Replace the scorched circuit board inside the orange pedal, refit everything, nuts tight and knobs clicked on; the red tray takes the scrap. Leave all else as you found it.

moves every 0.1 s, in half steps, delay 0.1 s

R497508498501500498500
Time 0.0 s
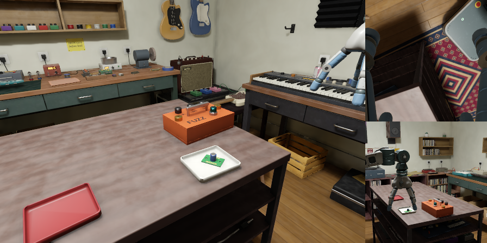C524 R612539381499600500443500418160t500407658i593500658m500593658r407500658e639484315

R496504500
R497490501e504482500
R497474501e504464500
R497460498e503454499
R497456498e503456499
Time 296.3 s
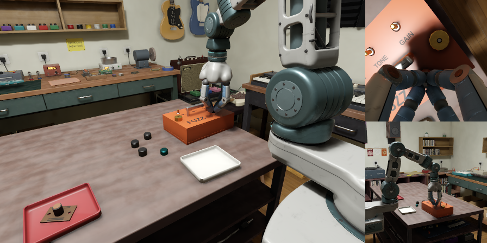C524 R527564423498600505564505423008t500486657i514500657m500514657r485500658e555468361

R497512501502492501500m500504503
R497504501502466501500r504500498
R497500501501436498500m500504503
R500502500502406497500m500504503r502500499
R500504500503386495500m500503502r499500500
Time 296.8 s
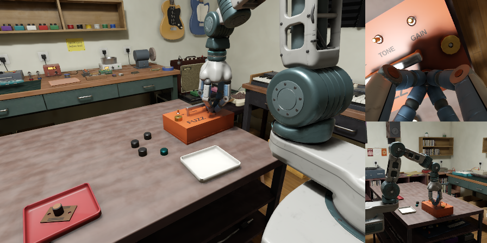C524 R526563423497600505580505441010t500486657i514500657m500515658r488500657e556468361

R502504501505378496500r498500500
R500504500505376496500m500499499r498500501
R501502498505376496500
R500502500504376493500m500497498
R500502500504376493500
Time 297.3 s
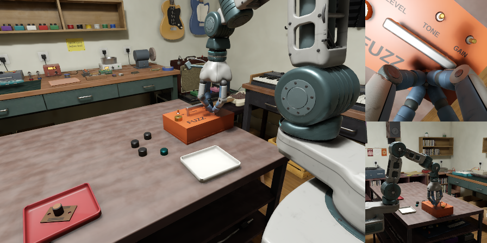C524 R526563423497600505585500553010t500486657i514500657m500516659r486500658e561468363

R500502500503376495500m500499499
R500502500503378495500e522502513
R502502501503378495500
R500502500504376493500
R500502500504376493500
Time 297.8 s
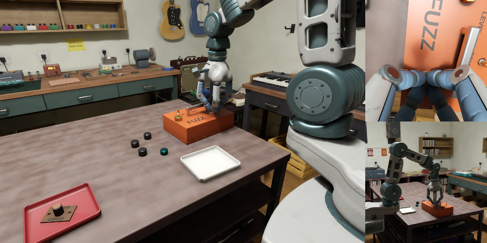C524 R526563423497600505490495599009t500486657i514500657m500514658r486500658e565468366

R500504500503376495500
R500504500503376495500
R500502500503376495500
R500502500504378493500
R500502500506378494500
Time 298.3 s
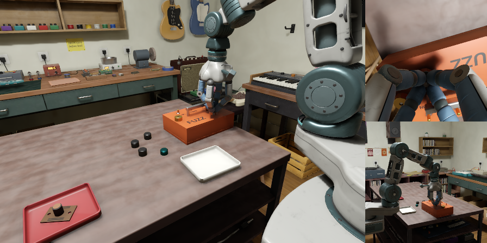C524 R526563423497600505406495534009t500486657i514500657m500514658r486500658e568469368

R500502500503376495500
R500502500503376495500
R500502500503376495500
R500502500506376494500
R500502500506376494500
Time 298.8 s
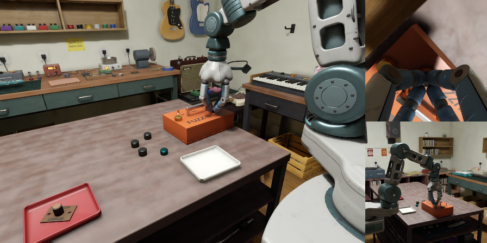C524 R526563423497600505428501430009t500486657i514500657m500514658r486500658e571469370

R500502500504376493500
R500506500503386495500
R500514500502412497500
R500518500501460498500
R502518501499536502500
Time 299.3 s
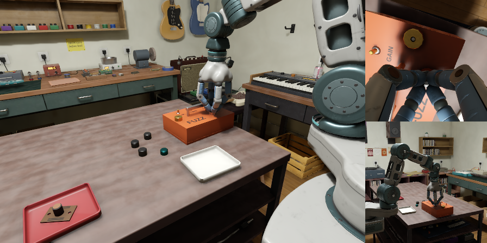C524 R526564423497600505514505401008t500486657i514500657m500513657r486500658e572470371

R502518501497596505500
R500518500497622505500i501500501
R500518500495626504500
R500518500494626506500m500502502e495502501
R500518500496626507500i502500502e495500501
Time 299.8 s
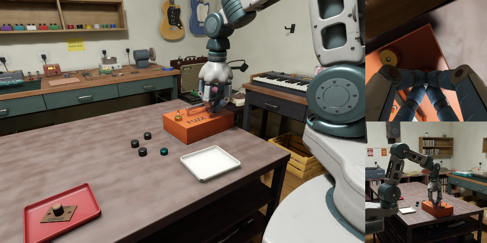C524 R526564423497600505434501425008t500486657i513500656m500513657r486500658e570470370

R500518500497626505500t500500501e491498499
R497518501495628504500m500503502
R497518501494628506500t500499501i504500503
R497518501496626507500
R497518501497626505500
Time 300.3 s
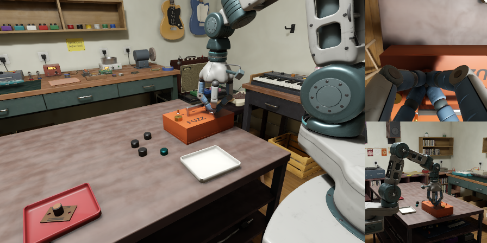C524 R527564423497600505404495527007t500487657i512500657m500514658r486500658e569469369

R497518501496626507500t500498501i505500503
R497518501496626507500
R496518502496626507500t500497501
R496518502496628507500i506500503m500500499
R496518502496628507500t500497502m500499499
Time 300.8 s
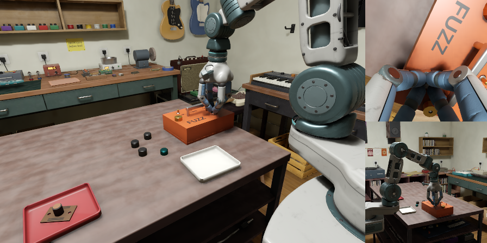C524 R526564423497600505482495598009t500487656i512500657m500516659r486500658e566468367

R497516501496626507500
R498516503497626505500t500497503i507500503
R498516503497626505500t500496503e486502496
R499518502497628505500
R499516502497628505500t500495502i501500499m500498499
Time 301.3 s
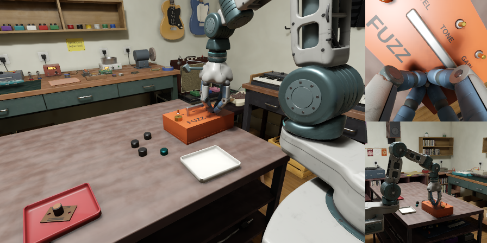C524 R526564423497600505581500559009t500488657i517500659m500516658r486500658e562468365

R499516502497626505500i499500499
R499516502495626504500t500494502i497500498
R499516502495626504500t500494503
R499516502497628505500
R500514500497608505500t500494503
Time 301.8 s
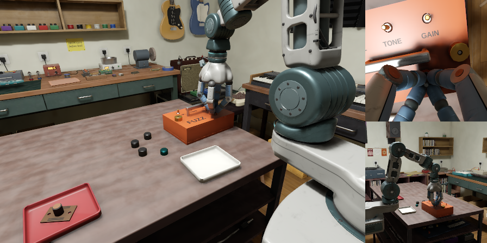C524 R526564423497600505588505453009t500487657i515500658m500515657r486500658e557468363

R499514502499562502500i499500500
R497514501498522499500m500499500
Rt500494503
hold
R499514502500500500500
R499508502501480498500
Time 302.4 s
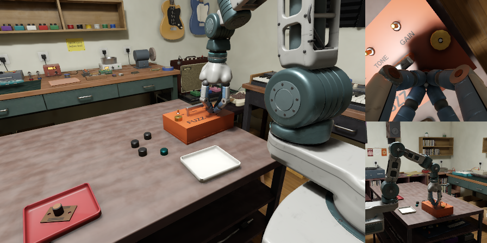C524 R526564423497600505564506424009t500487657i514500658m500514657r486500658e555468361

R499500502502452497500t500493503
R497498501502422497500e518498506
R497498501503398495500t500499501m500498500
R500500500503384495500t500503499m500497499
R500502500503382495500t500505498
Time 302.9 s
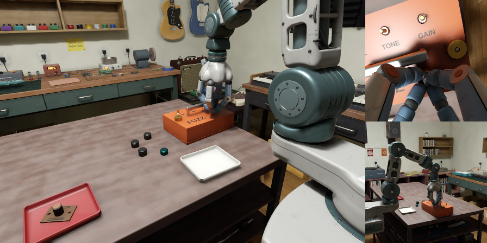C524 R526564423497600505594505466015t500480660i514500658m500515658r486500658e558468362

R500502500503382495500t500504498m500500499
R500502500503380495500
R500504500503380495500
R500504500503382495500
R502502501505382496500m500500501
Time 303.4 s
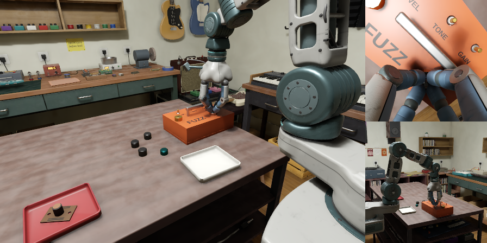C524 R526564423497600505575499567009t500486658i514500658m500514657r486500658e561468364

R500502500505382496500
R500502500504382493500e519502511
R500502500504382493500
R502502501503382495500
R500502500503380495500
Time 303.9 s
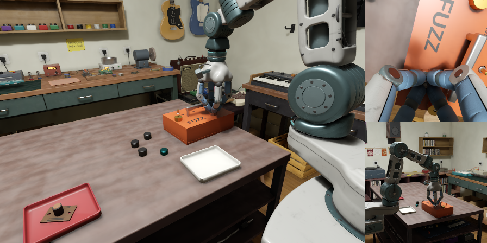C524 R526564423497600505478494597009t500486658i514500658m500514658r486500658e566468367

R500504500503380495500
R500504500503382495500
R500502500503382495500
R500502500504382493500
R500502500506382494500
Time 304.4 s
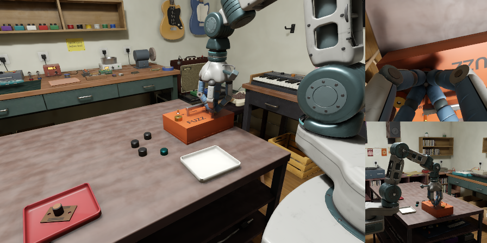C524 R526564423497600505407495536009t500486658i514500658m500514658r486500658e569469369

R500502500505382496500
R500502500503382495500
R500502500504380493500
R500502500504380493500
R500502500503382495500
